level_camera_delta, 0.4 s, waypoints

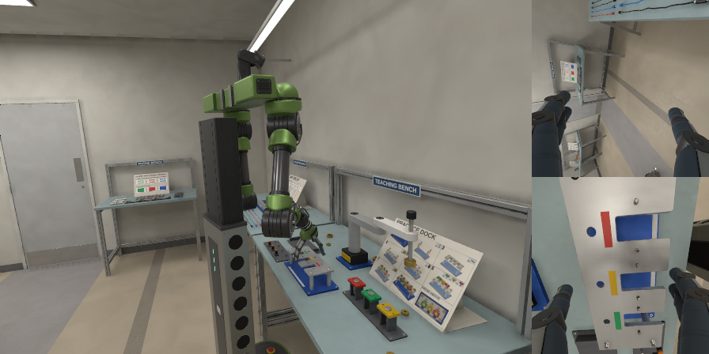R 179 598 1254, 0 100 2, -96 0 -27, 126, tips 0 -75 146, 12 73 147, -12 74 147. L -338 388 1832, -38 58 72, 27 82 -51, 126, tips 0 75 145, 12 -74 147, -12 -74 147. Base. Camera 1522, -1 16 99, 100 6 0

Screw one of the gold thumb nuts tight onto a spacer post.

R500491499499500501500t500501500i500501500m500500500 L500500500500500500500 B500500500
